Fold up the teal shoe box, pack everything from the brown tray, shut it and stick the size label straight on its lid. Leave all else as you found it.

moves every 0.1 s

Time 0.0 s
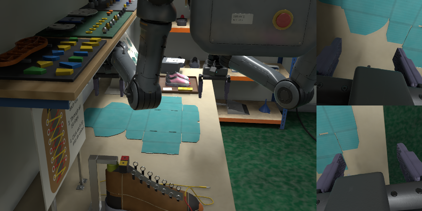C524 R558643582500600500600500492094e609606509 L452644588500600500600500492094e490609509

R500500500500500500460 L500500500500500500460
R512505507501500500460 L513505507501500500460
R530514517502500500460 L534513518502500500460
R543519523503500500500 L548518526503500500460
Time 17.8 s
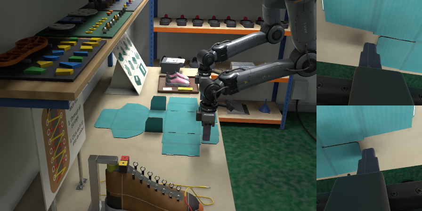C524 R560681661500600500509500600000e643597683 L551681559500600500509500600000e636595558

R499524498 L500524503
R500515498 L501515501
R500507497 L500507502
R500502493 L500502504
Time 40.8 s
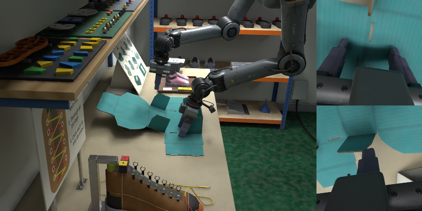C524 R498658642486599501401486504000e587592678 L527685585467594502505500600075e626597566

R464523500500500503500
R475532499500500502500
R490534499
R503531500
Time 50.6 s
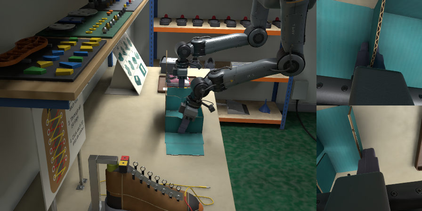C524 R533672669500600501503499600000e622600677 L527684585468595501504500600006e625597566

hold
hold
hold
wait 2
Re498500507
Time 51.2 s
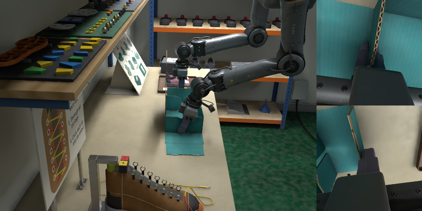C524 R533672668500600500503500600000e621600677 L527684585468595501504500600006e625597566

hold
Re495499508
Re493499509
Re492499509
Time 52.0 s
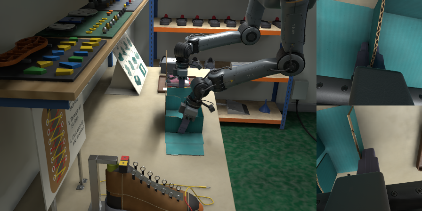C524 R533672668500600501503499600000e615599685 L527684585468595501504500600006e625597566

Re488497512
Re487496513
Re485495515
Re484494517
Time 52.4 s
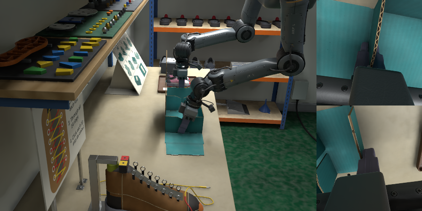C524 R533672668500600501503499600000e610597691 L527684585468595501505500600006e625597566

Re484493519
Re483492520
Re482490521
Re482489521
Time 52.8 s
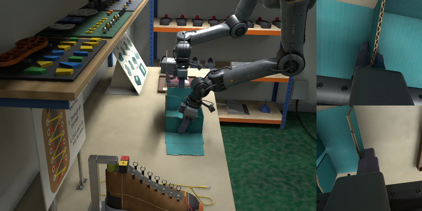C524 R533672668500600501503499600000e602594700 L527684585468595501505500600006e625597566

Re482487521
Re482486521
Re481485520
Re481484518
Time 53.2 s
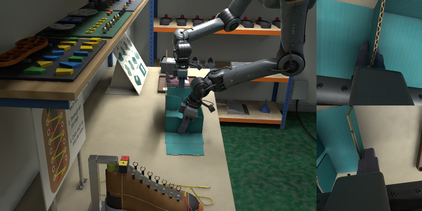C524 R533672668500600501503499600000e594588709 L527684585468595501505500600006e625597566

Re481483516
Re481482515
R502504502493500500540e492486518
R502510503481500500540e510492523
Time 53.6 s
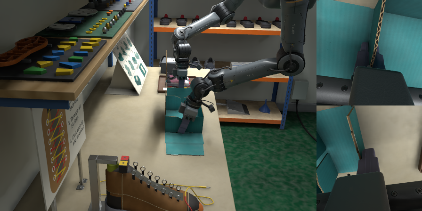C524 R533673668500600493503507600000e588580717 L527684585468595501504500600006e625597566

R503515505473499500540
R503519506470499501540
R503521500470500501540
R503520490472501500528
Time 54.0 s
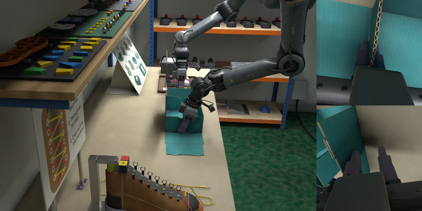C524 R533678671499589455502545589032e594579723 L527685586468595502505500600007e625597566

R501509486473501500500e488504486
R501502485476500501500e482501483
R501500482483500501500e484503481
R501500478492500500500e494505486
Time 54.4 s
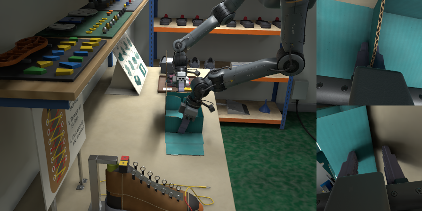C524 R533680663498568426502574568045e588581716 L527685585468595501504500600006e625597566

R501499481498500500500
R501496487
R502490491
R502481489
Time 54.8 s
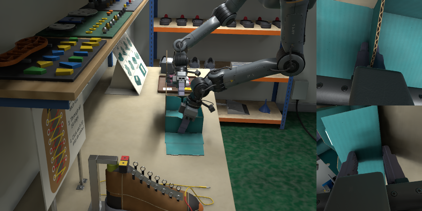C524 R532677658498568426502574568046e590582716 L527685585468595501504500600006e625597566

R502482490
R502491495
hold
hold
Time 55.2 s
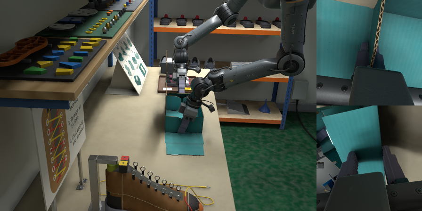C524 R532673656498567426501574567046e593582718 L527685585468595501504500600006e625597566

hold
R502491491501500500500
R502482483502500500500
R502482479505500500500
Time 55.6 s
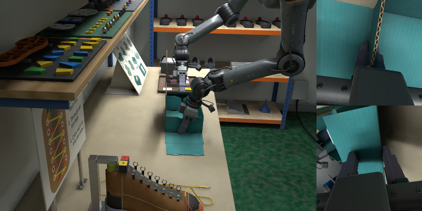C524 R532668651498569428502572569046e595582719 L527685585468595501504500600006e625597566

R501487478508500499500
R501493477512500499500
R501497477515500500500
R502502480519500500500
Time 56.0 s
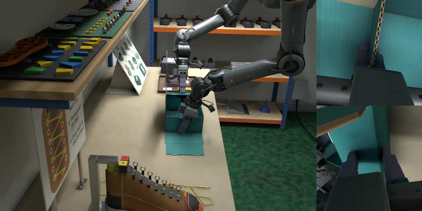C524 R532665642498582443502557582046e594583717 L527685585468595501504500600006e625597566

R501506485522500500500
R499512490526502506500
R497517495528503513500
R496520498528504517500e497505487
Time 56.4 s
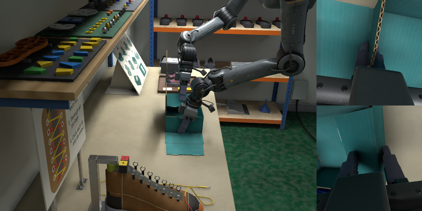C524 R531670637486597479501522598046e590586709 L527685585468595501504500600006e625597566

R494520499525504520500e493501490
R494517500517504522500e489495499
R495516503509503522500
R498514508504501514500
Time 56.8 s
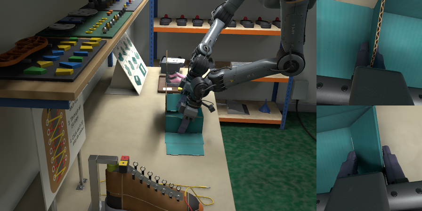C524 R528677637457590501503500600046e585584708 L527685585468595501504500600006e625597566

R501511513
R501506512
hold
hold
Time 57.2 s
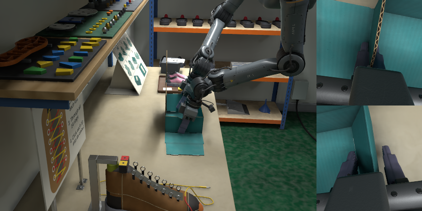C524 R528679639455589501503500600046e585583709 L527685585468595501504500600006e625597566

hold
R501504507501500500460
R501506509501500500460
R501505508501500500460
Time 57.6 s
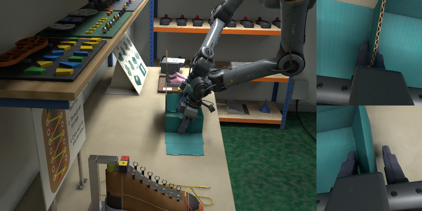C524 R527680640455589500502501600046e585583710 L527685585468595501504500600006e625597566

hold
hold
R501504506502501500461
hold
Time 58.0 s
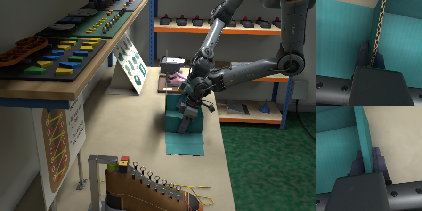C524 R528680641455589501503501600015e585583710 L527685585468595501504500600006e625597566

R501504503
hold
hold
hold
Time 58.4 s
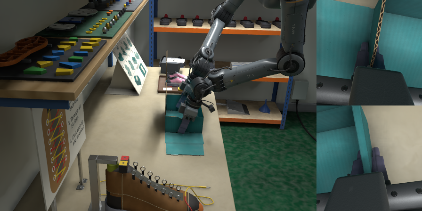C524 R528680641455589501503500600013e585583710 L527685585468595501504500600006e625597566

hold
hold
hold
hold
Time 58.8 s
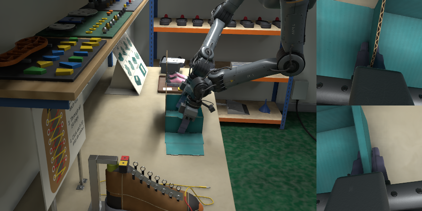C524 R528680641455589502503500600012e585583710 L527685585468595501504500600006e625597566

hold
hold
hold
hold
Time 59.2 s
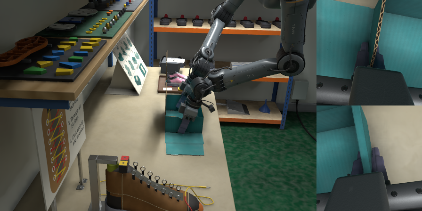C524 R528680641455589502503500600012e585583710 L527685585468595501504500600006e625597566

hold
R501503501500499500510
R501504501
R501506501
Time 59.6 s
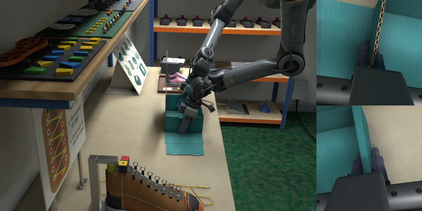C524 R528680641455589502503500600012e585583710 L527685585468595501504500600006e625597566

R501509501
R501513501
R501514502500500500491
R501513503
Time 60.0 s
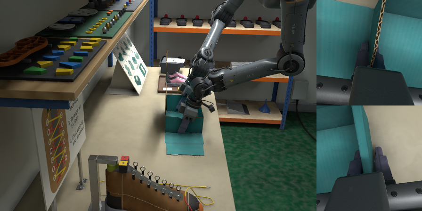C524 R528682641456590500502501600022e586583709 L527685585468595501504500600006e625597566

R500513503
R500513503
hold
R500513504
R500513504502500503494
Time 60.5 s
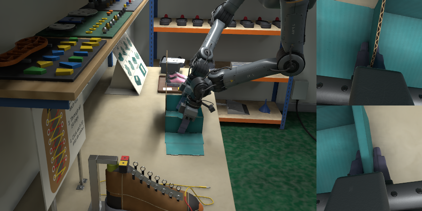C524 R528682641457590500503501600017e586584709 L527685585468595501504500600006e625597566

hold
hold
hold
R500508504502500503490
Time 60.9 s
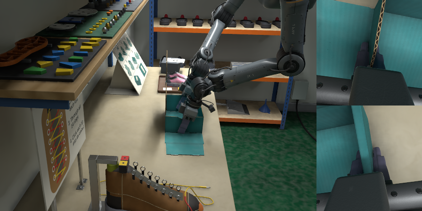C524 R528682641457590500503501600015e586584709 L527685585468595501504500600006e625597566

R500503504
R500500502502500503493
R500498501500500503494
R500498501500500503494
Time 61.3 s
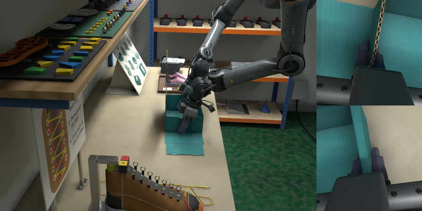C524 R528682641457590502503500600013e586584709 L527685585468595502505500600006e625598566

hold
hold
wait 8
R500499501500500503506
hold
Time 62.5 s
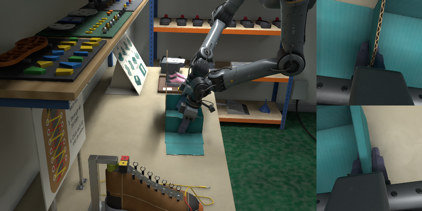C524 R528681641457590502503499600013e586584709 L527685585468595502505499600006e625597566

hold
R500500501
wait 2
R500502501
R500505501e494498498
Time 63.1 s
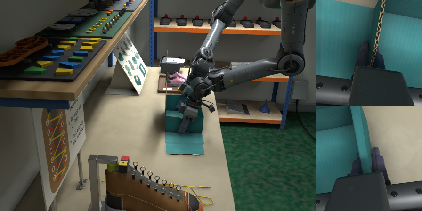C524 R528682641457590501503500600013e586584709 L527685585468595501504500600006e625597566

R500507501
R500510501
R500512501
R501514501
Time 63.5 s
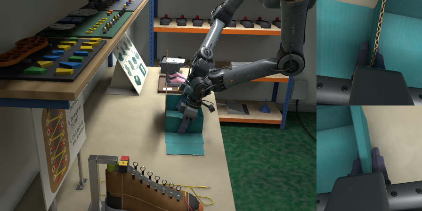C524 R528682641456590502503500600013e585583709 L527685585468595501504500600006e625597566

hold
hold
hold
R501514501500499502508
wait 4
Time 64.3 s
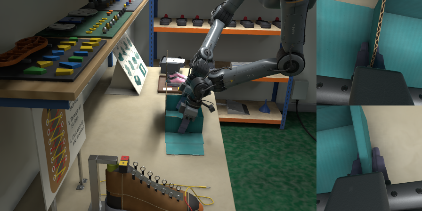C524 R528682641456590502503500600013e585584709 L527685585468595501504500600006e625597566

hold
hold
R501514501
hold
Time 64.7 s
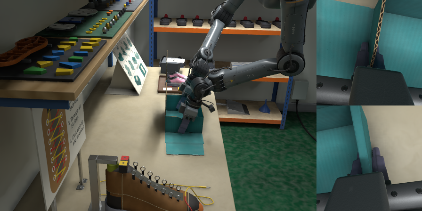C524 R528682641456590501503500600014e585584709 L527685585468595501504500600006e625597566

hold
R501514501501499502510 L506511500500500500512
R501514501501499502505
hold
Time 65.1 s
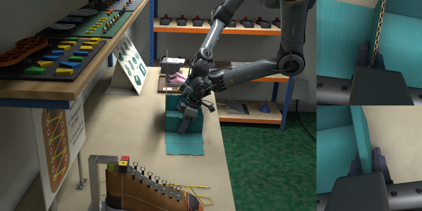C524 R528682641457590501503500600024e585584709 L527685585468595501504500600006e625597566

R501514501500500502500
hold
hold
hold
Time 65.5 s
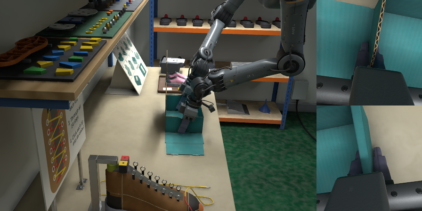C524 R528682641457590500502501600019e585584709 L527685585468595501504500600006e625597566

hold
hold
L506511499
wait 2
L510499499
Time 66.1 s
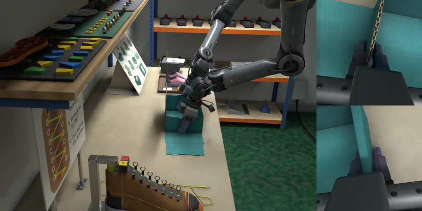C524 R528682641457590500502501600019e585584709 L527685586468595501504500600017e625597566

L517478498
L517458497
L515449496
L510458482500500496500
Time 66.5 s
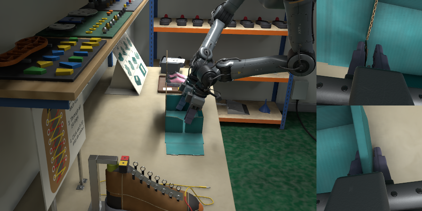C524 R528682641457591500502501600019e585584709 L534669585468595502504500600018e635596561

L499474460500500489500
L489486444499499485500
L486491438499499484500
L488498438499499485500
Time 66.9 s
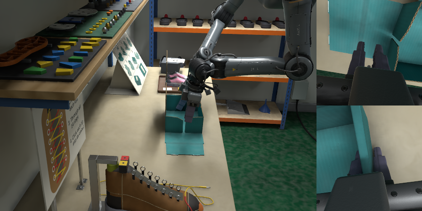C524 R528682641457591500503501600019e585584709 L531661564487599501504500600018e626598555

L492508442499499488500
R500513502 L496518447500499492500
R500511502 L500527452500500496500
R500510502 L501525466
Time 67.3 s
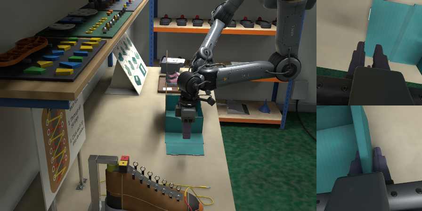C524 R528682641457590501503501600019e585584709 L529668540500600501503499600018e616600557

R500510502 L501513485
hold
hold
hold
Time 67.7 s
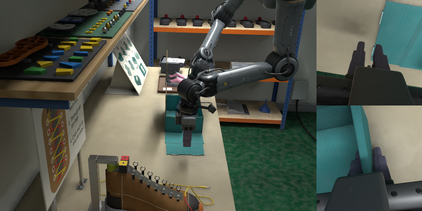C524 R528682641457590501503501600019e585584709 L529671537500600501503499600018e614600558

hold
hold
L501500498
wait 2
L500501500
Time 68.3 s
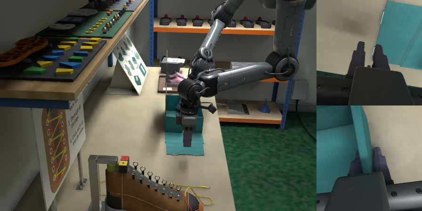C524 R528682641457590501503501600019e585584709 L529671536500600500503500600018e615600558

hold
L500502500500500500482
L499511500
L498521500
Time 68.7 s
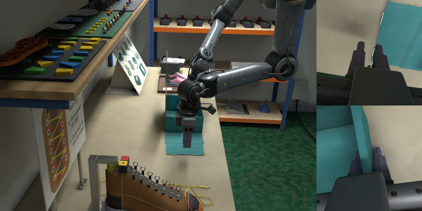C524 R528682641457590501503501600019e585584709 L529674537500600500503500600016e614600559

L498524500
L498521500
L499518500
L499516501e492499505
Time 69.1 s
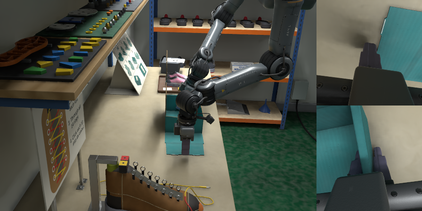C524 R528682641457590501503501600019e585584709 L528683537500600500503500600000e610600561

L500512501e494499505
L501507501e497500503
L501502505
L501501511
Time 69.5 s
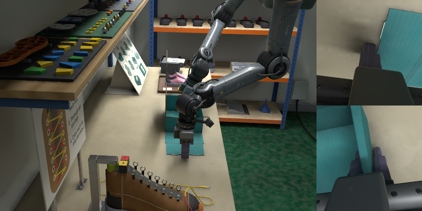C524 R528682641457590501503501600019e585583709 L528686538500600500503500600000e608600563

L500501511
L500501507
L500500507
L500497507
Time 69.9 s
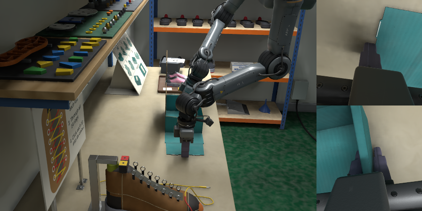C524 R528682641457590500503501600019e585583709 L528686539500600499503501600000e609600562

L500493506
L501490506
L501485508
L501480511
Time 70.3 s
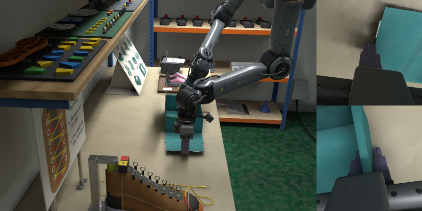C524 R528682641457590500503501600019e585583709 L528681540500600499503501600000e611600561

L501479515
L501480520
L501483525
L502488529
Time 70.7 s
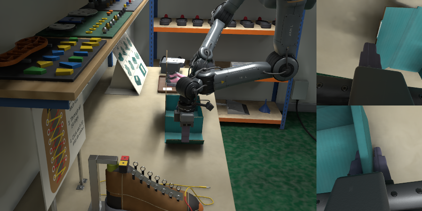C524 R528682641457590500503501600019e585583709 L528672545500600498502502600000e615600557

L502496530
L502504529
L501506521
L501505513
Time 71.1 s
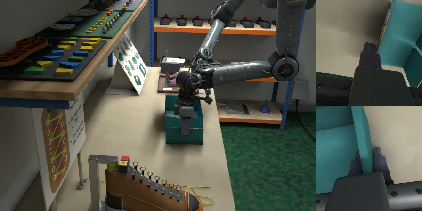C524 R528682641457590501503501600019e585584709 L529671556500600500503500600000e615600557

L501504507
hold
L500500500
hold
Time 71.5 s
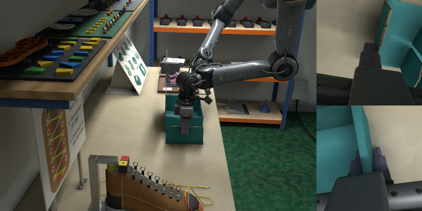C524 R528682641457590501503501600019e585584709 L529672558500600500503500600000e616600558

hold
Le502500496
Le504500492
Le504500491
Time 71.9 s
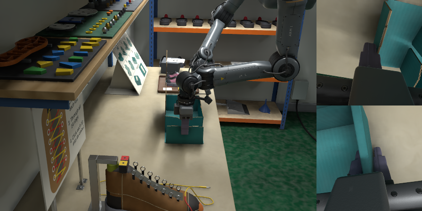C524 R528682641457590501503501600019e585584709 L529672558500600500503500600000e616600557

hold
Le502499493
hold
Le500500492
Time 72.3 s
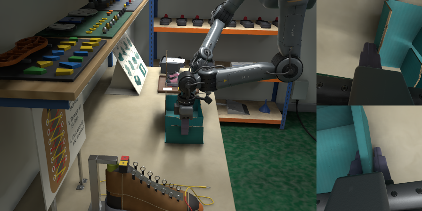C524 R528682641457590501503501600019e585583709 L529672558500600500503500600000e618599553

hold
Le496501492
hold
Le493500491
